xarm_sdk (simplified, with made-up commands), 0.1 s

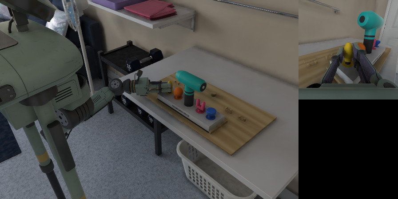R 695 -15 87, 63 -77 5, -77 -63 2, 24. Base. Camera -52 -693 738, 55 60 -59, 71 -70 -5
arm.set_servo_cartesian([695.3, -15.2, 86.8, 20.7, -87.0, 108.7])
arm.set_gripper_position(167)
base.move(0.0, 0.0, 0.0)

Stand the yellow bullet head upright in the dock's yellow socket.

arm.set_servo_cartesian([695.3, -15.2, 80.8, 20.9, -87.1, 108.5])
arm.set_gripper_position(0)
base.move(-0.1, 0.2, 0.0)
